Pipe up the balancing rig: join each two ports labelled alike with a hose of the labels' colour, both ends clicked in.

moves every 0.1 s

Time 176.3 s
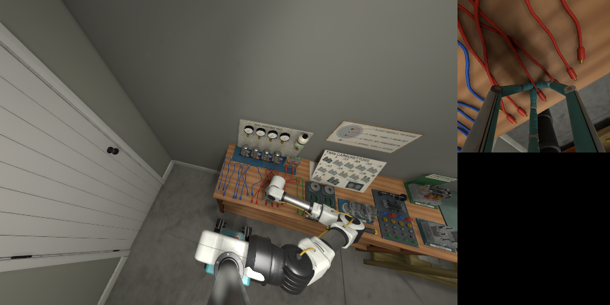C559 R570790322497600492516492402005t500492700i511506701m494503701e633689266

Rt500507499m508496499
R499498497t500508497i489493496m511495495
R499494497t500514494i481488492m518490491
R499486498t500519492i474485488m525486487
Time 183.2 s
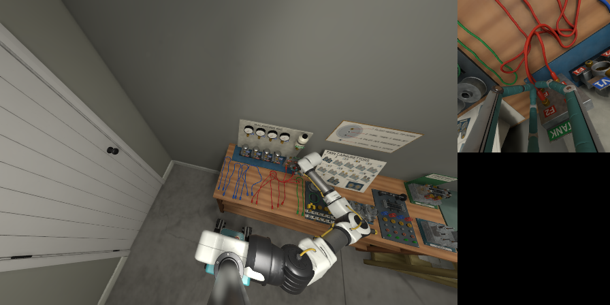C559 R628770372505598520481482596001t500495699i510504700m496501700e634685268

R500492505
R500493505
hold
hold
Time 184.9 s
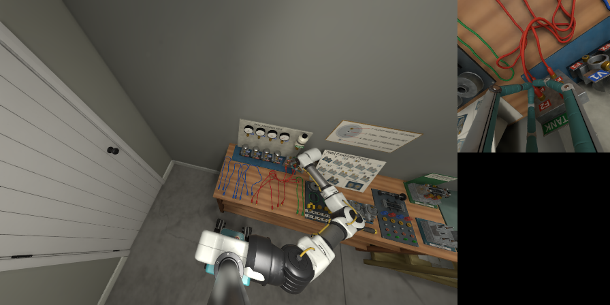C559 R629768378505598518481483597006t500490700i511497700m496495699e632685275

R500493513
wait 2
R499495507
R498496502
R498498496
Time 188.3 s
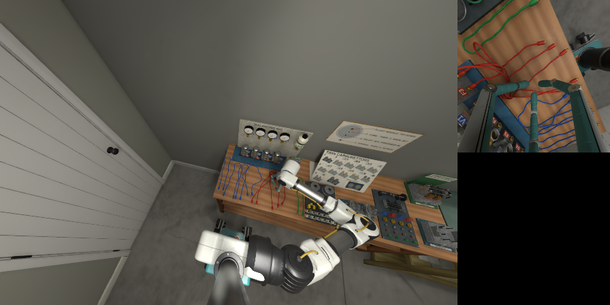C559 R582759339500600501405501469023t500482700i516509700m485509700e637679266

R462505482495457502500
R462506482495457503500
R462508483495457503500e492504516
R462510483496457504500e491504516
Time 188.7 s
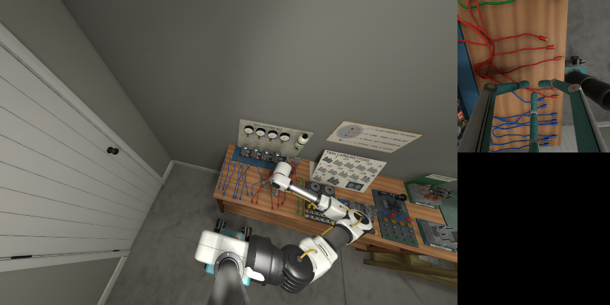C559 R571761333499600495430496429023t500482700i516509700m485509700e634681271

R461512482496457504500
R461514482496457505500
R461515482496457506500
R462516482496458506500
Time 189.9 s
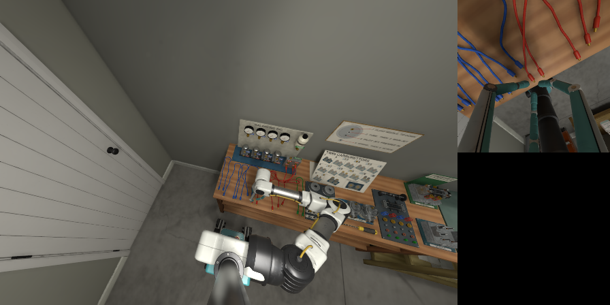C559 R545773320496598483526485405023t500482700i516509700m485509700e624688284

hold
hold
R497503499502500499500t500496500i503502500m496501500
R496509497503499499500
R493519495506498499500m497501500
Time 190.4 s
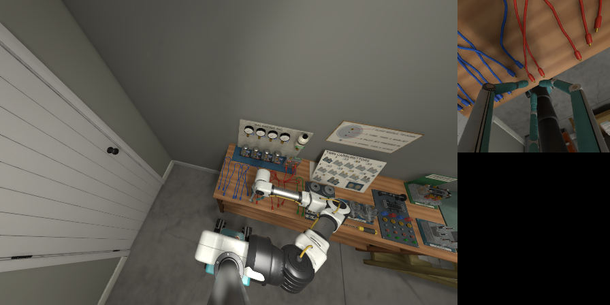C559 R545774320496599484527486405029t500479700i518511700m482510700e624689284

R492527493508497498500
R491532492509497498500
R491532493508497498500
R493528495
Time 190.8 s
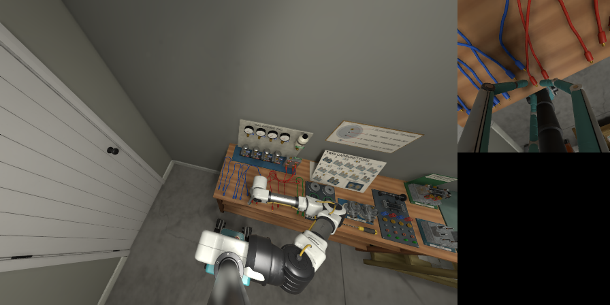C559 R543783319498600492529493405031t500478700i519511700m481510700e623695282

R496523497503499499500
R498516499
R498511499
R498506499501500500500
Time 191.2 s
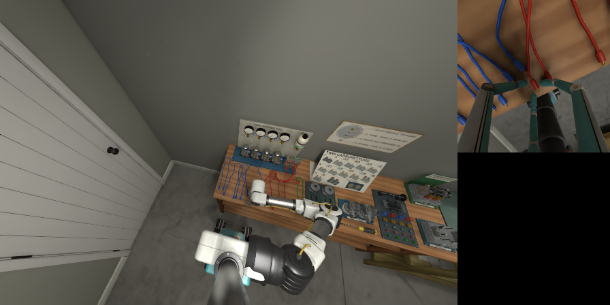C559 R542789318499600495530495405031t500478700i519511700m481510700e621698280

hold
hold
Rt500503500i497498500m503499500
Rt500506500i496497500m505498500
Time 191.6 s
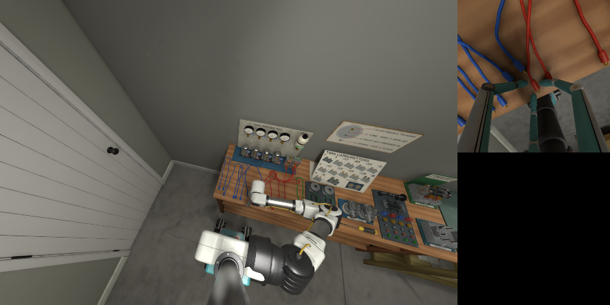C559 R542790318499600495530496405029t500479700i518511700m482510700e621698280

Ri496497500m505498500
Rt500506500i495497500m505497500
Rt500506500i495498500m505497500
Rt500502500i499500500m505497500
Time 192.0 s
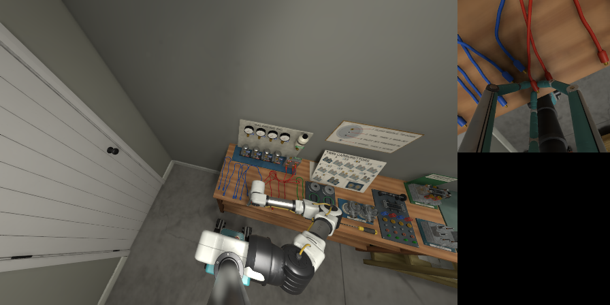C559 R542790318499600495530496405016t500486700i513508700m488507700e621698280

Rt500502499i498498499m502499499
Rt500506498i492495497m506496497
Rt500510496i486492494m511494495
Rt500510496i486492494m512494495
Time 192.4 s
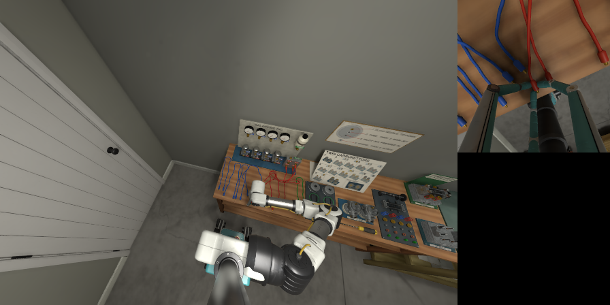C559 R542790318499600495530496405013t500488699i512508700m489506699e621698280

Rt500509497
R499498498i486491495m512495496
R500498495m513495496
R500498491
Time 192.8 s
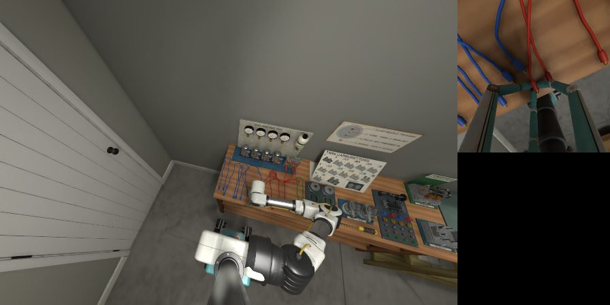C559 R542790318499600495530496405012t500489699i512507699m490505699e622698280

R500498488t500509497i485491494m513495495
R499499488
R499500489t500507498i488493496m510497497
Rt500502499i496498499m503499499
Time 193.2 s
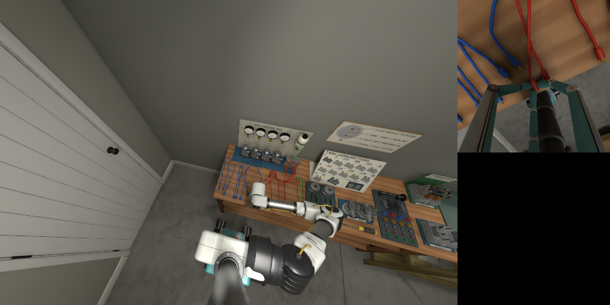C559 R542790315499600495530496405011t500489699i513507700m490505699e623699278

Rt500499500i501500500m499500500
Rt500498500i501501500m499501500
Rt500498500i501501500m498501500
Rt500498500i501501500m498501500
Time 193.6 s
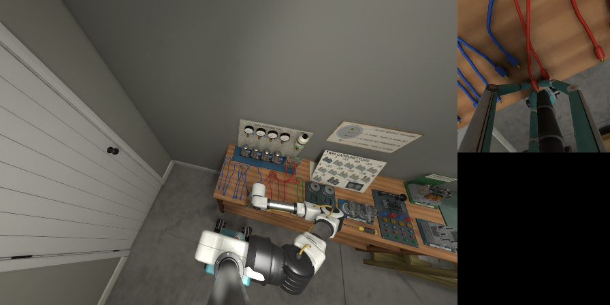C559 R542790314499600495530496405016t500487699i515508700m489506699e623699278

Rt500495500i504502499m494503500
Rt500493500i505503499m494504500
Ri503502499m495503500
Ri501501500
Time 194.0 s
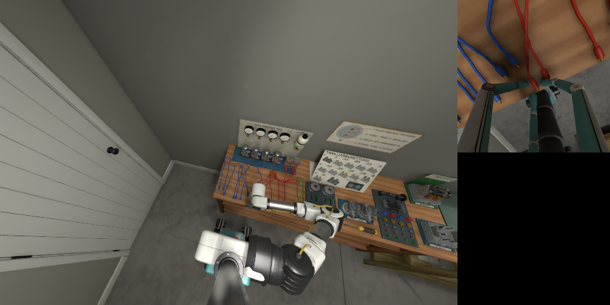C559 R542790314499600495530496405029t500480699i519511699m482510699e623699278

Rm499501500
R499495499t500499500
R499490500t500501500i498499500m502499500
R501480501498501500500t500503500i496498500m503498500
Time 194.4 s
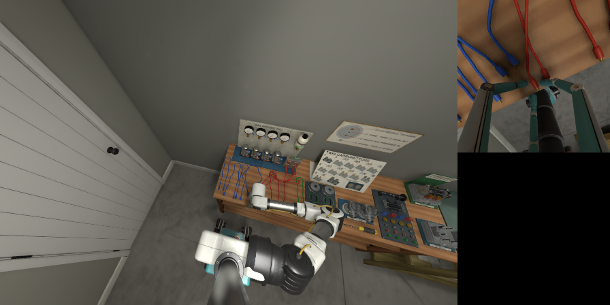C559 R542790314499600495530496405030t500479699i519511699m481511699e623698278

R503471502496501501500t500499500i500500501m500500501
R506463504493502502500t500503500i495497499m505497499
R508460506491503502500t500501501i498499500m501499500
R508465505491503502500t500501500i496498499m504498499
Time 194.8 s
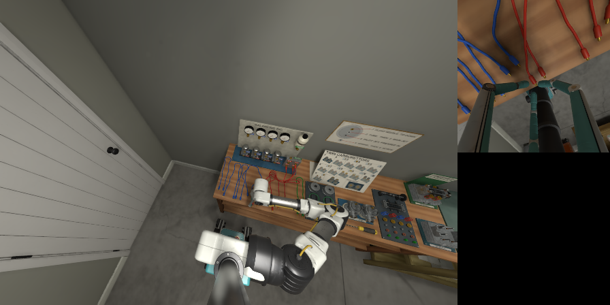C559 R544781315498600491529492405022t500482699i515509699m485508699e625693279

R506473504493503501500t500506498i492495497m508496497
R504484502t500501500i501500500m499501500
R501491501498501500500
R499496500499500500500i505503502m495503502
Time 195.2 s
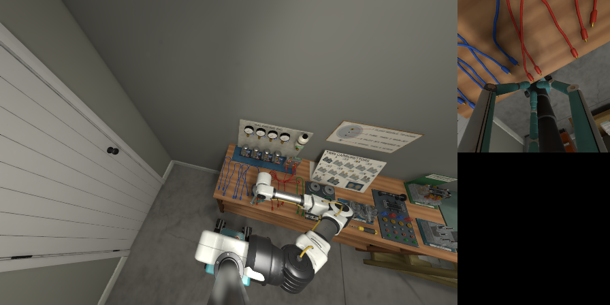C559 R546773316496599484526485405019t500483699i514508699m486508699e626689281

hold
hold
hold
R498504501t500501500i499499500m501499500
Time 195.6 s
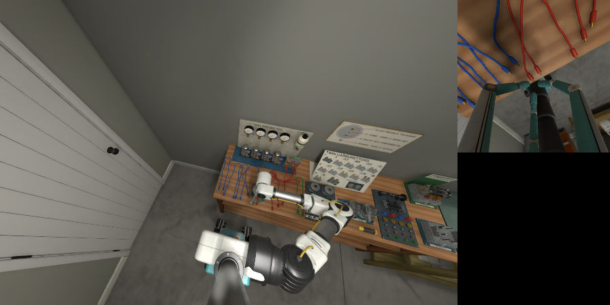C559 R546773316496598483526485405022t500483699i515509699m485509699e626688281

R498509504502499500500t500505499i493496498m507496498
R497519509503498499500t500502500i498499500m501499500
R496527513505498499500t500503499i496498499m504498499
R496532515505498498500t500499501i502501501m498501501
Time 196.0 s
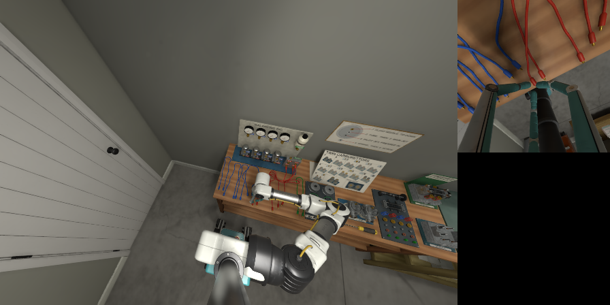C559 R545779319497599486528488405013t500487699i511506698m489506699e625691282

R496532514505498499500
R496528510504499499500
R498524505503499499500
R498517501
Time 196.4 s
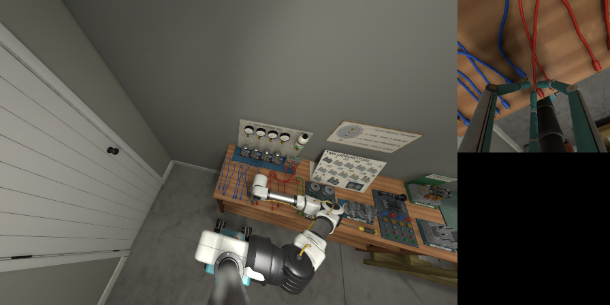C559 R545788322498599490529491405016t500485700i513507699m487507699e622695282

R498511499t500503500i498499500m502499500
R499506499t500506500i496498500m504498500
R499504499t500506500m504498500
Rt500506500i496498500m504498500
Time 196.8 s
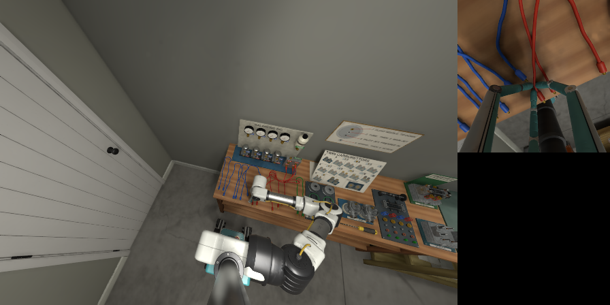C559 R545790322498600490529491405008t500492700i510505699m490506699e621697282

Rt500506500i496498500m504498500
Rt500506500i496498500m505498500
Rt500506500i495497500m506497500
Rt500507499i494497499
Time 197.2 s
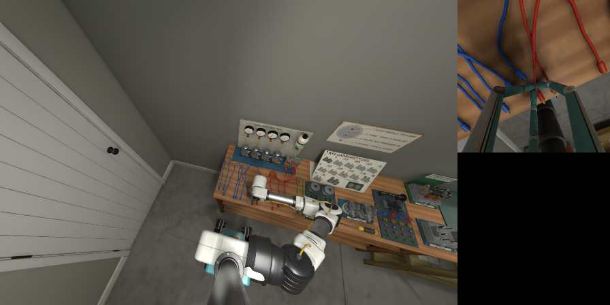C559 R545790323498600491529492405005t500495701i509506701m491505701e621697282

Ri498498499m508496499
Rt500508497i491495497m509495496
R499501498t500514494i483490493m517490492
R499498498t500520491i476486488m524486487
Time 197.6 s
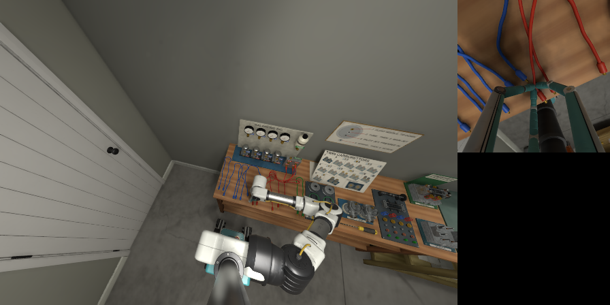C559 R545790323498600491529492405001t500497700i509506700m494503700e621697282

R499493498i475485488m523487488
R499486498m522487489
R499480499
R499479499
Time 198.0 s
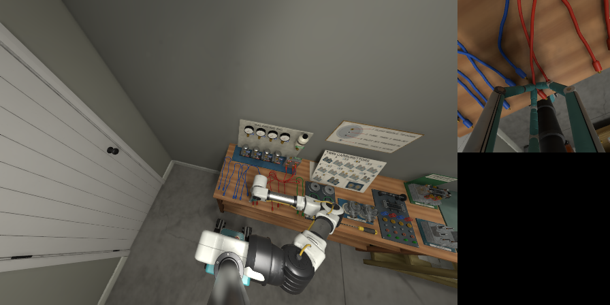C559 R545787322498600490529491405000t500498700i508506700m495503699e622696282

R499482500
hold
R498494500
hold
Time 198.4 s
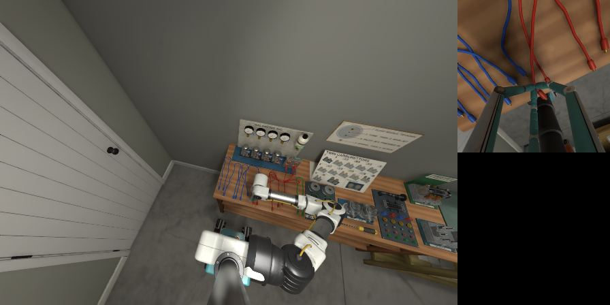C559 R545783322498600490529491405000t500498700i508506700m495503699e623694282

hold
hold
R501499501
R503501504
R507502508
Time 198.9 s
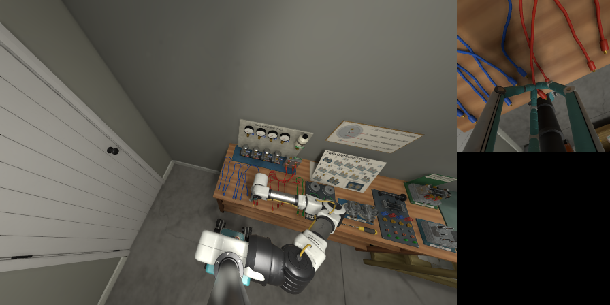C559 R545783323498600490529491405000t500498700i508506700m495503699e623694283

R510504512e504494500
R511506514
R511509514
R508511510
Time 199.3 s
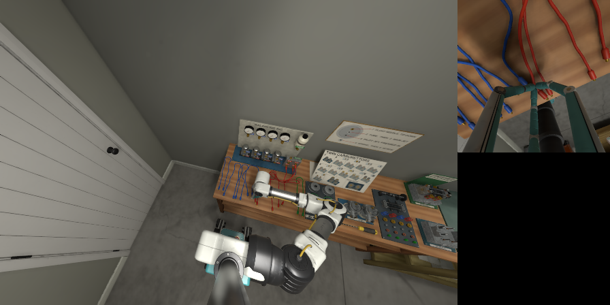C559 R549785327498599490529491405000t500498700i508506700m495503699e623692283

R505513506
R502512502
R500510501i476485489
Rt500511494i483489492m513491493
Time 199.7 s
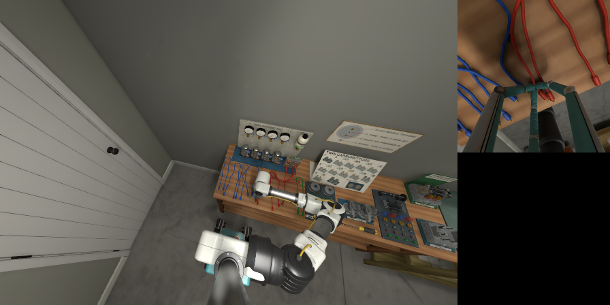C559 R550789329498599490529491405000t500497700i509506700m495503699e622693283

Rt500496498i496497497m500499498
Rt500486499i506502499m490505500
Rt500486500i507505500m489507501
R499499499t500488501
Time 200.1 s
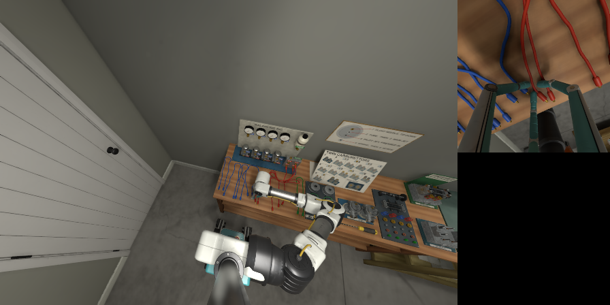C559 R550790329498600490529491405020t500483699i514508699m486508699e622694283

Rt500497500
Rt500501500
hold
hold
hold
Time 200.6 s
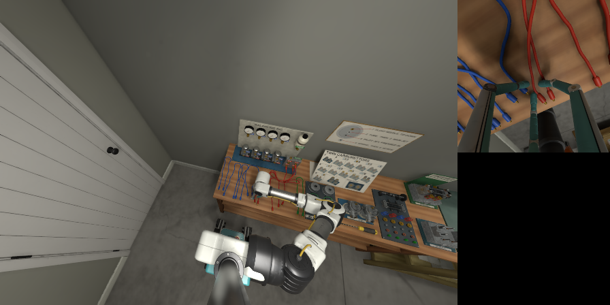C559 R550790329498600490529491405023t500482699i516509700m484509699e622694283

R499496499m500500501
R499492499
R499484499
R499477497499499500500m501500499
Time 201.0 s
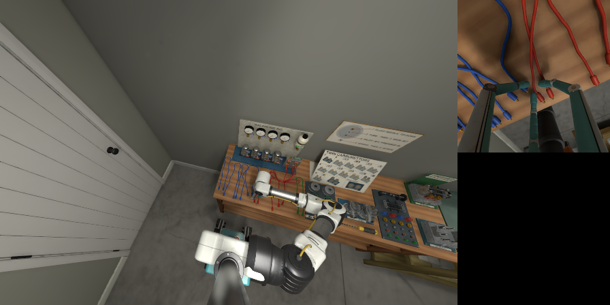C559 R550787329498600490529491405023t500482699i516509700m484509700e623693283

R499470492498498501500
R500466488497497501500
R500467484496496501500
R500471482495496501500
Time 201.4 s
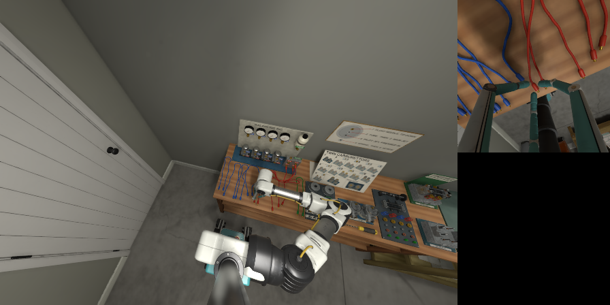C559 R550777325497599487532489406022t500482699i516509700m485509699e625689282

R500478483495496501500
R500484486496497500500
R499491491497498500500
hold
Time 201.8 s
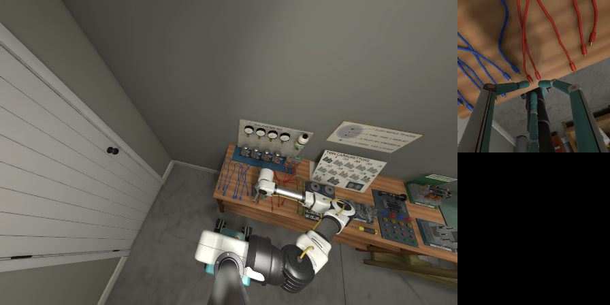C559 R551773321497599483535485408022t500482699i516509700m485509699e627686282

R498498498
hold
hold
R499503501501500500500i499499500
R498508504502500500500t500505499i493496498m506496498
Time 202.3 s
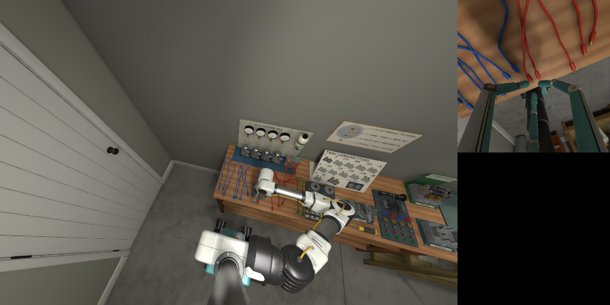C559 R551773321497598483536485408022t500482699i516509700m485509699e627686282

R496516509503500499500t500502500i498499500m501499500
R495523513504500499500t500502499i496498499m503498499
R494528516505501499500t500508498i490494497m510494497
R495530516505501499500t500502500i497498499m502499500
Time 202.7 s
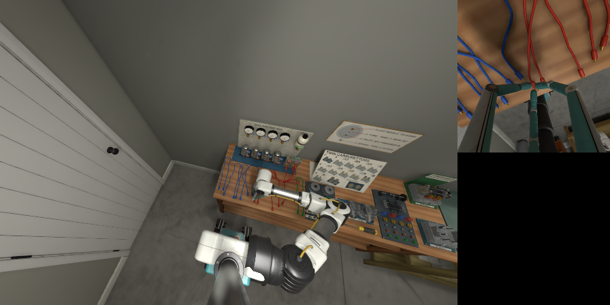C559 R550780325498599487535489407003t500490697i506503697m494504697e625689283

R495528512505501499500t500506499i493496498m507496498
R496524507t500495502i507504503m493504503
R496518502
R496513498i507504502
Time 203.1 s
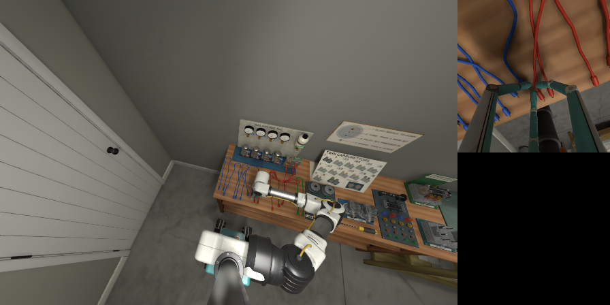C559 R549788328499600490534491407014t500486699i512506700m488507699e622693284

R496508496
R497504496t500503500i497498500m503499500
R497502496t500505500i495498500m505497500
R498502497t500505500i495498500
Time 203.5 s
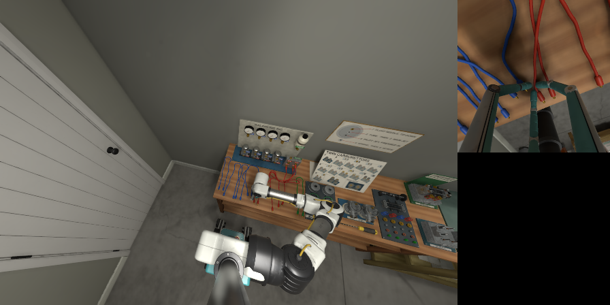C559 R548790327498600491535492407009t500490700i510505700m490506700e622695283

Rt500505500i495497500m505497500
Rt500505500i494497500m506497500
Rt500505500i493497499m506497499
Rt500505500i497500499m508497499
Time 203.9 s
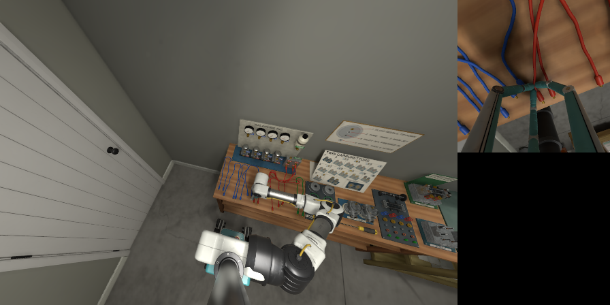C559 R548790327499600491534492406004t500495700i509504701m491504701e622695283

Rt500506500m504499499
Rt500503499i495499498m505498498
Rt500508496i487493495m513493494
Rt500514494i479488492m521488491
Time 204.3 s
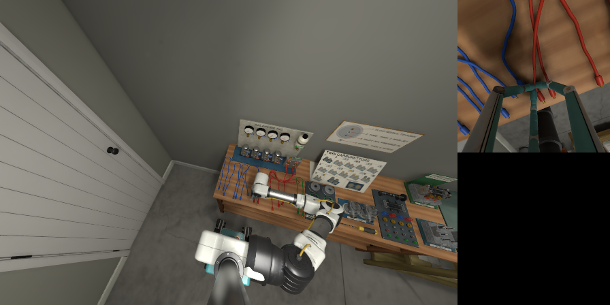C559 R548790327498600491534492406001t500497700i509505700m493504700e622695283

R499497499t500518492i474485488m526485488
R499493499
R499485499
R499480499
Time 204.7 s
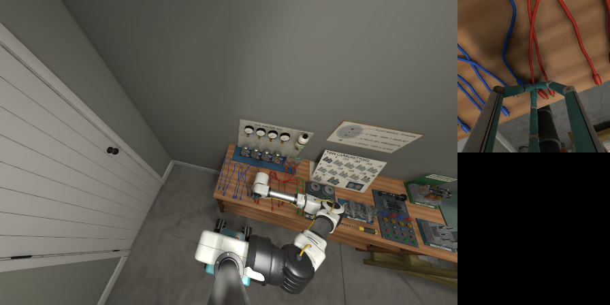C559 R548789327498600491534492407000t500497700i509505700m495503700e622694283

R499479499
R498482500
hold
hold
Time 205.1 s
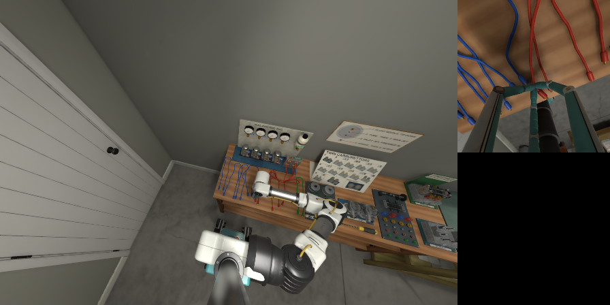C559 R548783327498600491534492406000t500497700i509505700m495503700e623692283

R499497499
hold
hold
hold
hold
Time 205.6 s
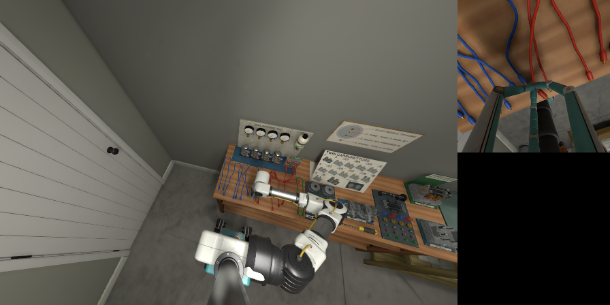C559 R548782327498600491534492406000t500497700i509505700m495503700e623692283

R500496501500503500500t500524489i467481483m529483484
R503493502501507499500t500525488i466480482m531482483
R507487504501513498500
R511481505502520498500t500525488i465480481m531482482
